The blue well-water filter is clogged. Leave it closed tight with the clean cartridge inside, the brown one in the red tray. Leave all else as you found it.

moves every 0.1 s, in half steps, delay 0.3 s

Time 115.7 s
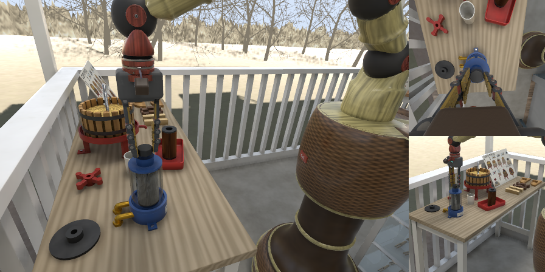C528 R464567369500600500597500524036e557459401

R502496501502614501500
R502496501502606501500
R502496501500568500500
R502496501500528500500
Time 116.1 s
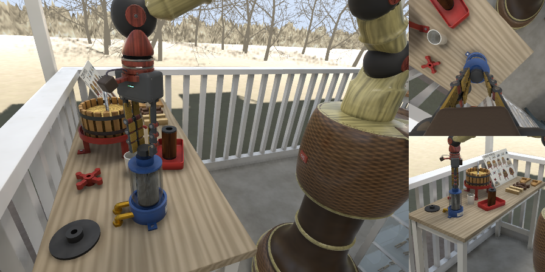C528 R464567369500600500584500445036e557459401

hold
hold
R502496501500498500511
hold
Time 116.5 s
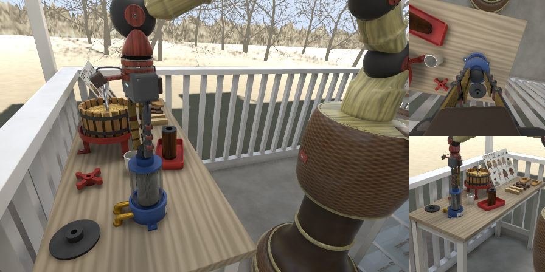C528 R464567369500600500555500416036e557459401

hold
R502496501500490500500
R502496501500452500500
R503496503499412502500
R503496503497392501500
R503494503498388499500
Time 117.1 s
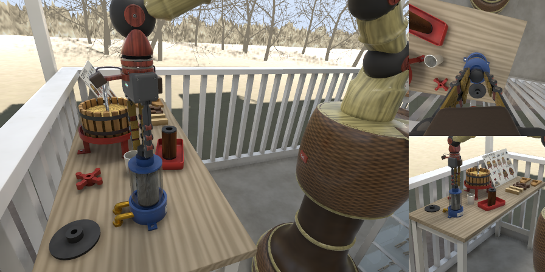C528 R463567369500600500557500418039e557459401

R503494503500386500500
R503496503500386500500
R504498502498386499500
R502496501498386499500
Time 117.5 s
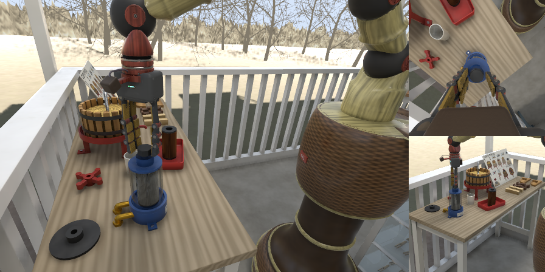C528 R463567369500600500597500474047e557459401

R503496503498386499500
R503496503498386499500
R504496502498388499500
R502496501497388501500
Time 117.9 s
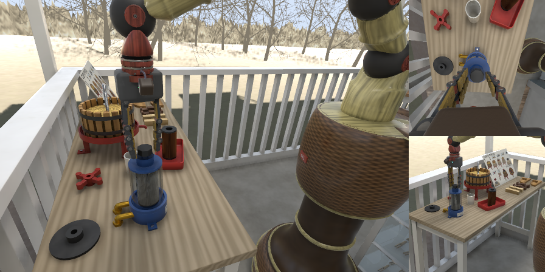C528 R463567369500600500585500553047e557459401

R504496502497386501500
R503496503498386499500
R503494503500386500500
R501496503500386500500
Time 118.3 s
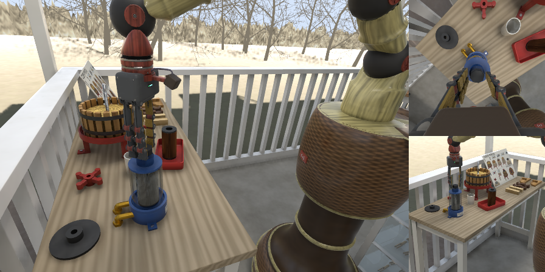C528 R463567369500600500519500598047e557459401

R504496502498386499500
R504496502498386499500
R501496503497386501500
R501496503497388501500
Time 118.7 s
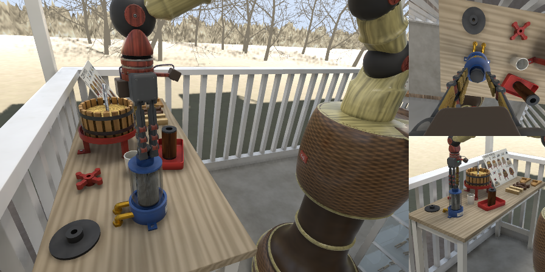C528 R463567369500600500441500580047e557459401

R504496502498388499500
R504496502500386500500
R504496502497386501500
R504496502497386501482
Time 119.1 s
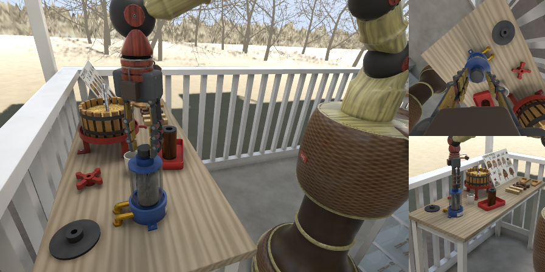C528 R463567369500600500401500511047e557459401

R503496503498386499500
R501496503500386500500
R502496501497386501500
R504496502497402501500
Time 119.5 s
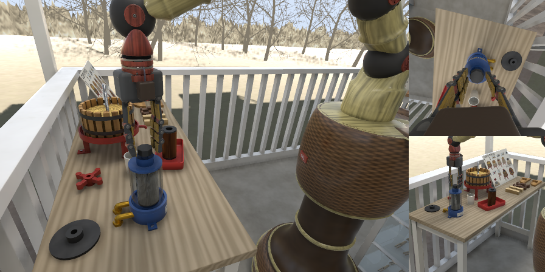C528 R464567369500600500424500435047e557459401

R503496503500478500500
R502496501500562500500
R502496501502606501500
R504496502502614501500
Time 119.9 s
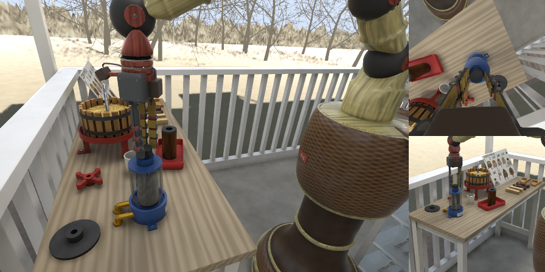C528 R464567369500600500493500400037e557459401

R504496502502614501490
R504496502502614501500
R504496502503614499500
R504496502501614498500
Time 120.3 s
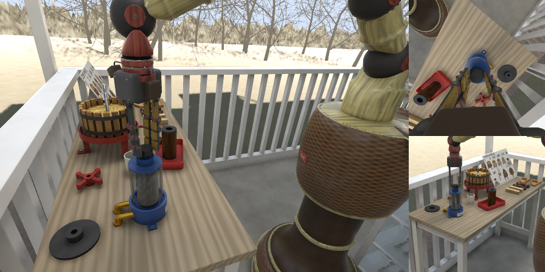C528 R463567369500600500438500421036e557459401

R504496502501614498500
R504496502501614498500
R504496502501614498500
R504496502501614498500
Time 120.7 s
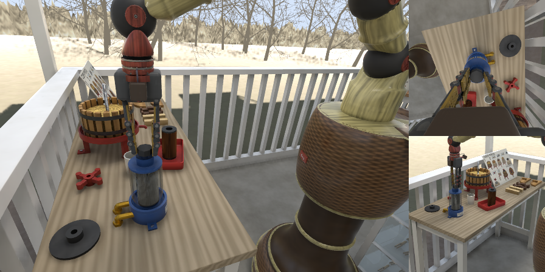C528 R463567369500600500400500492036e557459401

R504496502501614498500
R504496502502614501500
R504496502502614501500
R504496500502614501500
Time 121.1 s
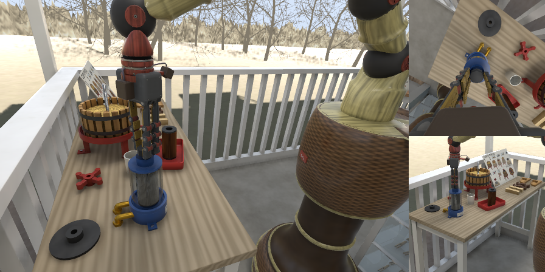C528 R463567369500600500426500567036e557459401

R504496500502614501500
R503496499502614501500
R502496501502614501500
R502496501502614501500
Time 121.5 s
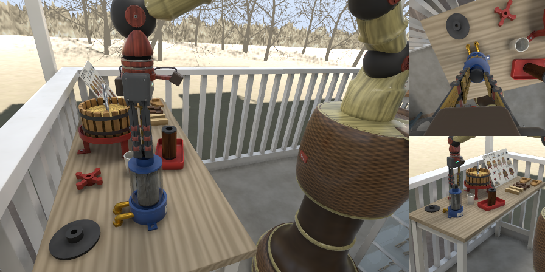C528 R463567369500600500499500600036e557459401

R502496501500614500500
R502496501501614498500
R502496501501614498500
R502496501502614501500
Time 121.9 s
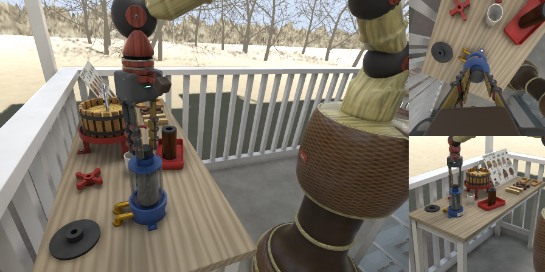C528 R464567369499600500573500569036e557459401

R502496501502614501500
R502496501502614501500
R502496501502614501500
R502496501502606501500
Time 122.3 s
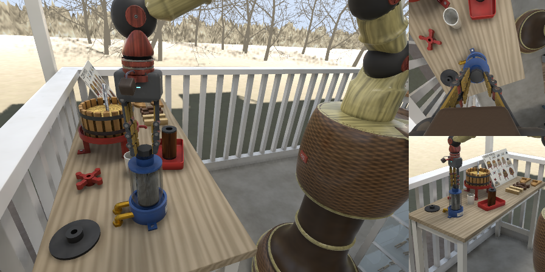C528 R464567369500600500600500493036e557459401

R502496501502568501500
hold
R502496501502504501500
hold
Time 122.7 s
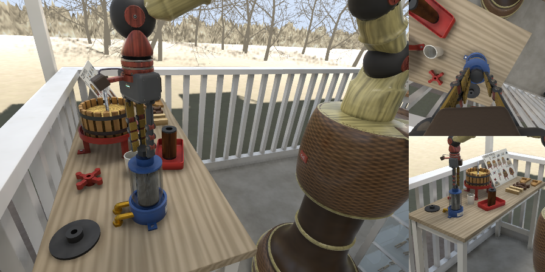C528 R464567369500600500564500423036e557459401

hold
R502496501502498501511
hold
hold
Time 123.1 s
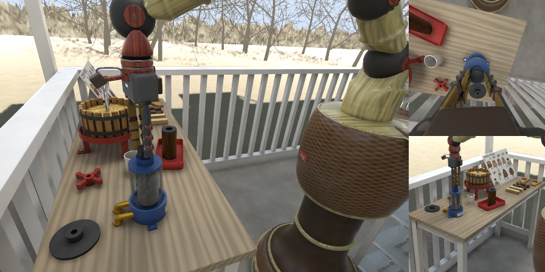C528 R464567369501600500555500416036e557460401

R502496501499490502500
R504496502499454502500
R505496504500416500500
R503494503500396500500
R501496503498390499500
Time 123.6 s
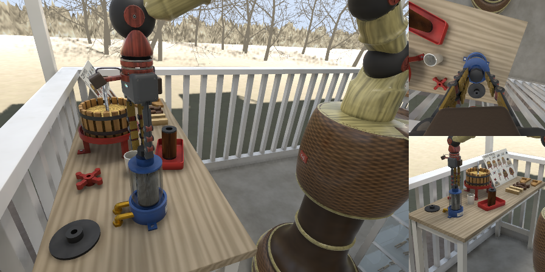C528 R463567369500600500560500420047e557459400

R501496503498390499500
R503496503497390501500
R503496503497390501500
R503496503498390499500
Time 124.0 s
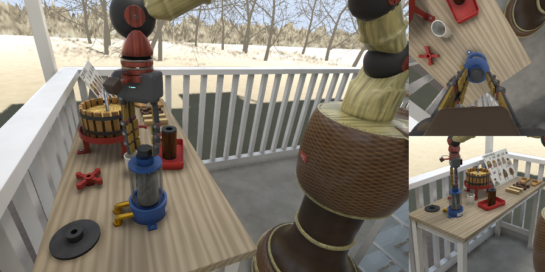C528 R463567369500600500598500482047e557459400

R502496501500390500500
R502496501500390500500
R504496502498390499500
R503494503498390499500
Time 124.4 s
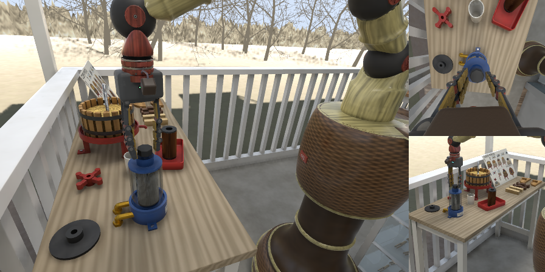C528 R463567369500600500582500557047e557459401

R503496503498390499500
R504496502497390501500
R504496502497390501500
R503496503500390500500
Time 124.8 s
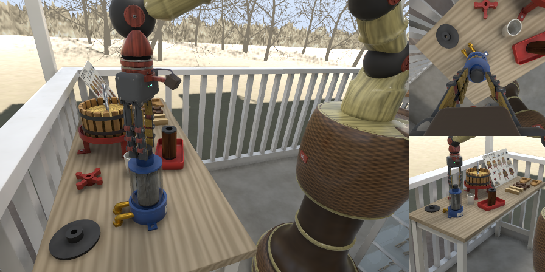C528 R463567369500600500516500599047e557459401

R503496503500390500500
R502496501498390499500
R502496501498390499500
R503496503497390501480
